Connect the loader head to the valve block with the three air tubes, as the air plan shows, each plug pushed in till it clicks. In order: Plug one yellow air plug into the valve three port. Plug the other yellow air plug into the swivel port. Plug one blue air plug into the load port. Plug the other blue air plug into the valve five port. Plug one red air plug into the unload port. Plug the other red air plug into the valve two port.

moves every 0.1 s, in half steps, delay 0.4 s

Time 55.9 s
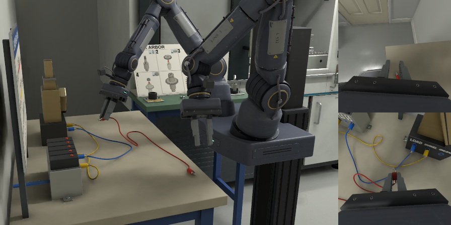C517 R439600580466586463425500567013e492494647 L526592495509586451402500482025e567484504

R425534519501528502500 L498538510501488502500
R446528503500520500500 L501518502501494502500
R466522496500514500500
R486510496 L503500500500500500500
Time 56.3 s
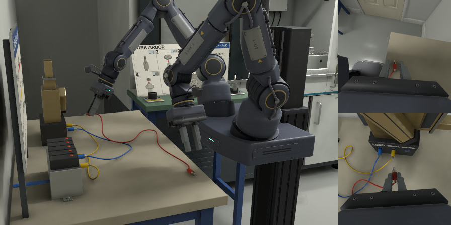C517 R420602599457587474449500586013e490496648 L520602507524586455412500453025e546491504

R497502497
hold
hold
hold
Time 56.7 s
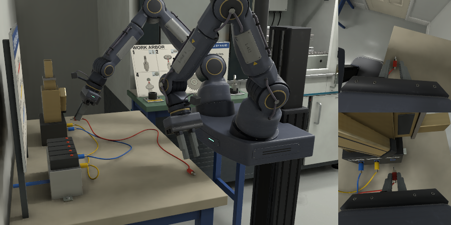C517 R407608601454587481463500593013e482502642 L519607508526587457415500448025e540493504

hold
R503498497 L502498499
R505498496
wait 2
L503500500
R500500500 L502502499
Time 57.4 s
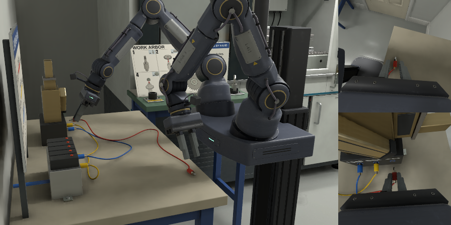C517 R407609601454587482463500593013e482502640 L519607508526587457414500448025e540494504

R493502498 L502512499
R487504493 L500524497
R483502491 L500538497
R483498491 L499548498
R485498494 L500542500
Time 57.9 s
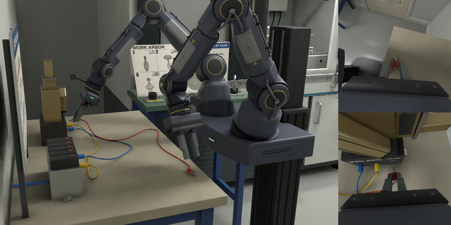C517 R407609600454587482463500593013e482502640 L519607508526587457414500448025e540494504

R488498494 L500530500501500502475e474512516
R489498496 L502514499
R488498494
R485498494
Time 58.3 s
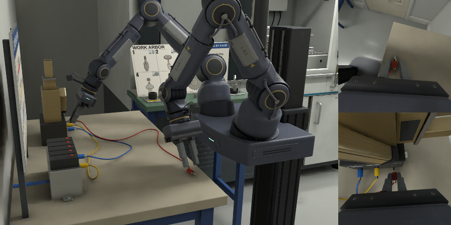C517 R404609599454587482463500593013e480505640 L519613508526587457414500448025e534498504

R482498494
R481498492
R482498494
R485498494
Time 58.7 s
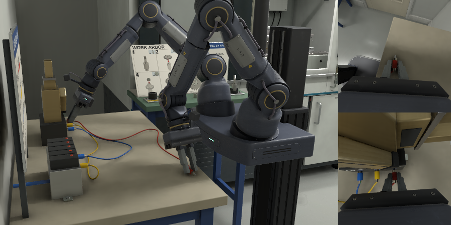C517 R401609598454587482463500593013e478506640 L519619507526587458415500448013e530499506

hold
hold
hold
hold
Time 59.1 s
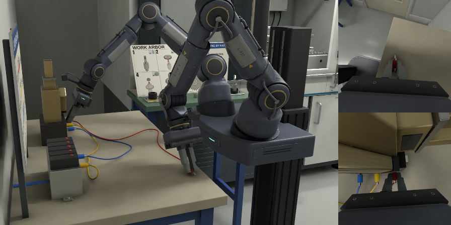C517 R400609598455588482463500593013e477507640 L519619507526587458415500448012e530499505

L498500501
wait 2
L499500498
hold
L500498500
R490496498 L500484500500504500500
R498494501 L499468498500506500500
R503494503 L496442498500512500500
R505492503 L493426498499518498500
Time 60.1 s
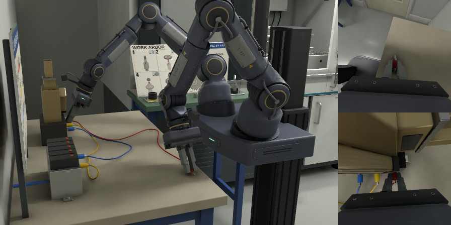C517 R400609598455588482464500593012e477508640 L518619508526587458415500448012e530500505

R505492503 L482430494499528498500
R505492503 L468446489498534501500
L459470487498538501500
L453488486500540500500
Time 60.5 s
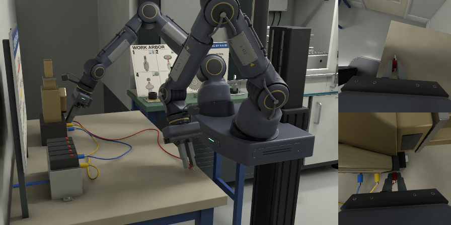C517 R400609598455587482463500593012e478507640 L517612507524587457412500452012e536495506

L450498486500540500500
L450498486500538500500
L450498486498538501500
L452498488498538501500
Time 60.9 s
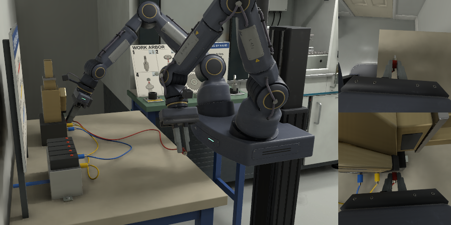C517 R400609598454587481463500593012e478506640 L511601505513587452404500473012e545490507

L452498488500538500500
L450498489501538502500
L453498489501538502500e499508483
L452496488500538503500e499510480
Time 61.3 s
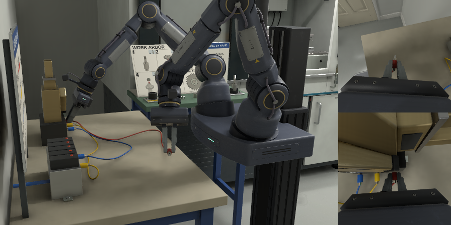C517 R400609598454587481463500593012e478506640 L502601503502587450400501497012e544490506

L450496489498538501500
L451498490500538500500
L451498490500538500500
L453498489501540502500
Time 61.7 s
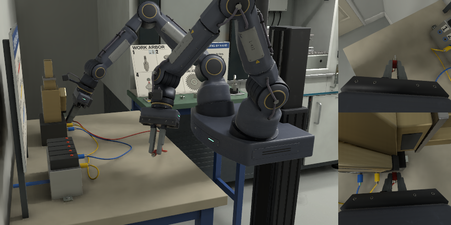C517 R400609598454587481463500593012e478506640 L490601500487587452404500527012e544491504

L453496489501540502500
L453496492500538500500
L453496492498538501500
L450500492498538501500
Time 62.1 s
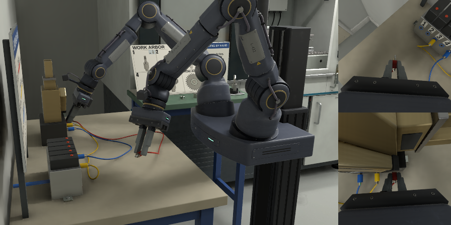C517 R400609598454587481463500593012e478506640 L479601498474587457415500552012e544493500

L446508487501538502500
L442516485501538502500
L441528483500534500500
L441534483498530501500
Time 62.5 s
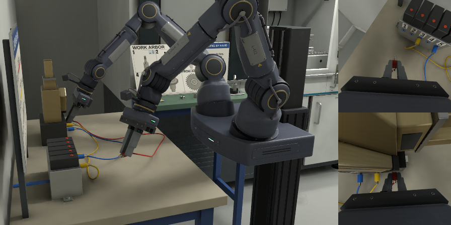C517 R400609598454587481463500593012e478506640 L470600496465587465430500571012e544495497

L453530486500520500500
L471520490501514502500
L488508497
hold
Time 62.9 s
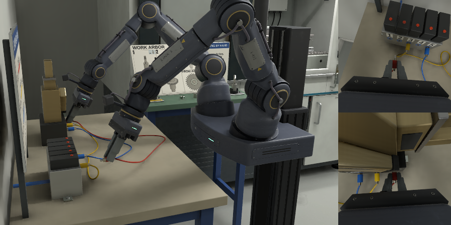C517 R400609598454587481463500593012e478506640 L457604492456587477454500589012e540501492

hold
hold
hold
L504498502
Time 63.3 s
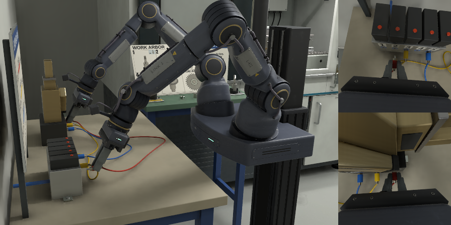C517 R400609598454587481463500593012e478506640 L449609490454587482464500593012e536507488

hold
L504496502
hold
L504498502
hold
R503498500500500500500
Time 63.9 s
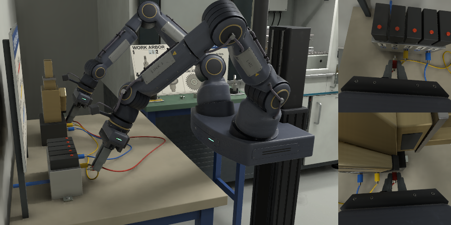C517 R400609598454587481463500593012e478506640 L449609490453587482464499593012e536507488

L503498500
hold
hold
R503498500
hold
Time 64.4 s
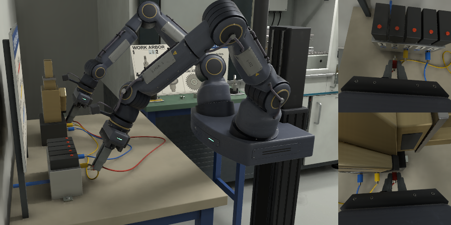C517 R400609598454587481463500593012e478506640 L450609491453587482464499593012e536507488

hold
hold
R502498499500500500514
R502498499500500500513
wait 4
R503496503
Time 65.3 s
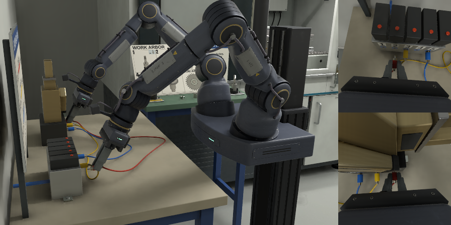C517 R400609598454587482463500593012e478507640 L450609490453587482464499593012e536507488

R511480507 L500500497
R522462511 L499500496
R532440515501502502500 L494500492
R541428519 L488500492
R554420529500500500500 L484500493
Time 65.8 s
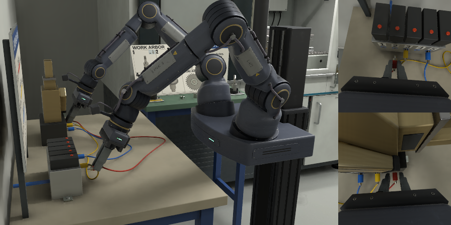C517 R400609597454587481463500593025e478507640 L450609490453587482464499593012e536507488

R563422540 L482498494
R570430549 L485498494
R573434552 L485498494
R567444549 L488498494
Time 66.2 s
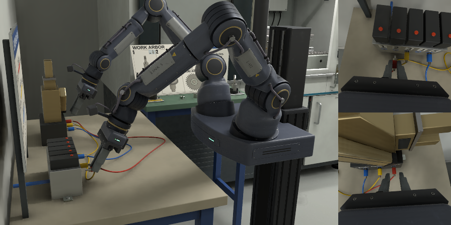C517 R406599600453587482464499593025e486499643 L448609489454587482464500593012e535509488

R557454542 L488498494
R542466533 L485498494
R528478522 L484498493
R513490510 L483498491
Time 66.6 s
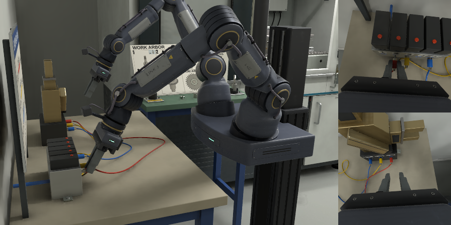C517 R419584610453586482463500593025e503488653 L445609488453587483464499593012e534511487

R504496502 L484498493
hold
hold
L488498494498500504500
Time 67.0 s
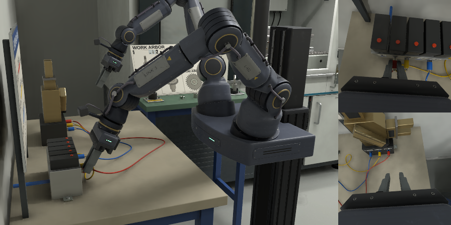C517 R428576616453587482463500593025e515484657 L443609487454587483464500593012e532512486

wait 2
R498500501
hold
R498500501
hold
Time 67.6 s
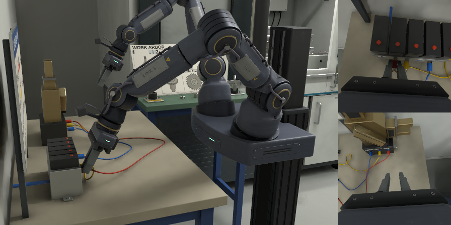C517 R429576617454587482463500593025e516484657 L443609487455588483464500593012e532513486

hold
L493496498
L500496503
L504494505
L505492506
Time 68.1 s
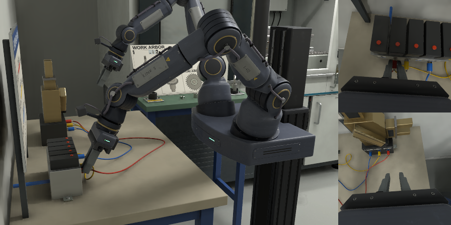C517 R428576617454587482463500593025e515484657 L443609487455588483464500593012e532513486

L505492506
hold
hold
hold
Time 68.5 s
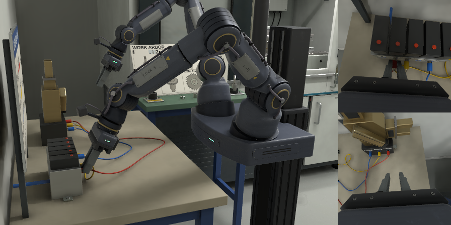C517 R428576617454587482463500593025e515484657 L443609487454587482464500593012e532512487

L503498500
hold
hold
hold
L504498502500498500514
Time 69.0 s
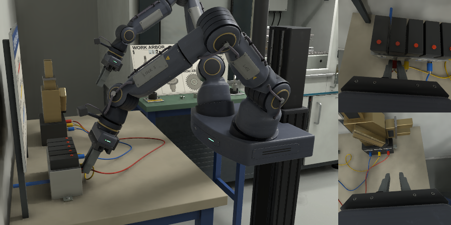C517 R428576617454587482463500593025e516484657 L443609487454587482464500593012e532511487

L504498502500498500513
hold
hold
L503496500
L508486504500502500500
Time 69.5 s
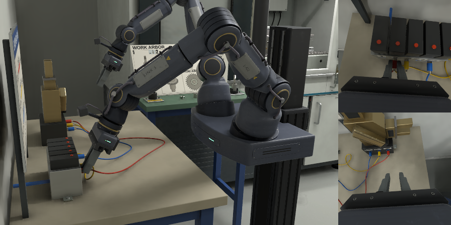C517 R428576617454587482463500593025e516484657 L443609487453587482464500593012e532512487

L517470509
L528450513
L538432516
L552424514
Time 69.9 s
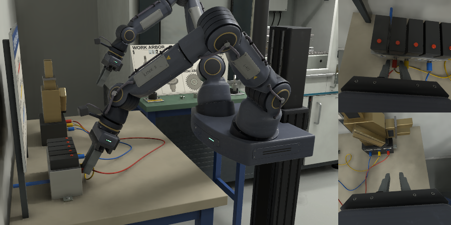C517 R428576617454587482463500593025e516484657 L443609487454587482463500593025e532511487

L570420511
L582424509
L589434506
L585444506
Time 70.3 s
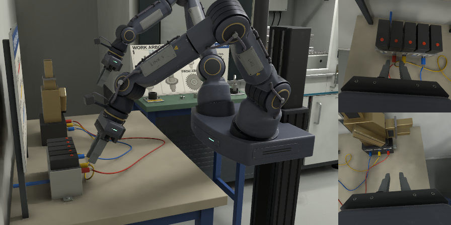C517 R428576617454587482463500593025e516484657 L448600489453587482464500593025e539505488

L578450504
L559462504
L540474502
L521486501
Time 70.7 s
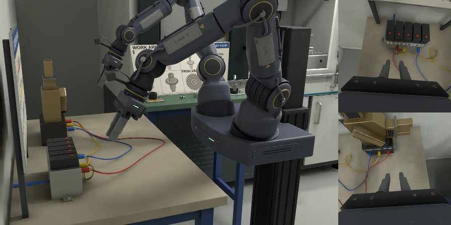C517 R428576617454587482463500593025e515484657 L463585491453586482464500593025e557493492

hold
L503498500
hold
hold
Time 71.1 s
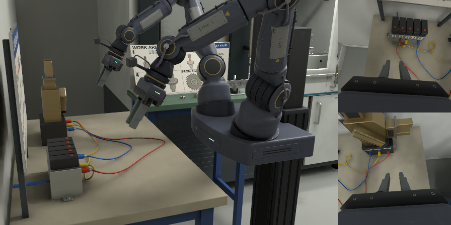C517 R428576617454587482463500593025e515484657 L475577492453587482464500593025e571487497

hold
hold
hold
hold
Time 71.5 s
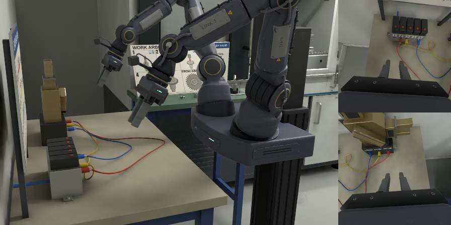C517 R428576617454587482463500593025e515484657 L476576492453587482464500593025e572486498

hold
hold
hold
hold
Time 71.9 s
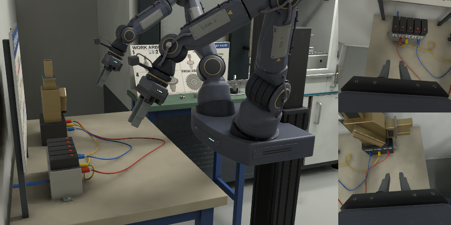C517 R428576617454587482463500593025e515484657 L476576492453587482464500593025e572486498

done
